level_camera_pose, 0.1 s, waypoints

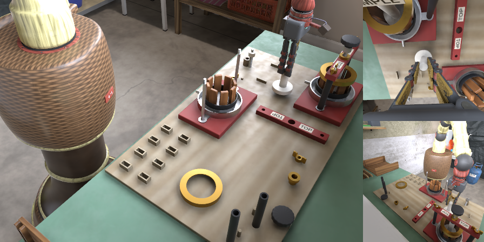R 351 649 945, 0 100 0, -62 0 -79, 23. Camera 1530, 0 69 73, 100 0 0
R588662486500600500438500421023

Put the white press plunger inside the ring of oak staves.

R578653477500600500438500421014
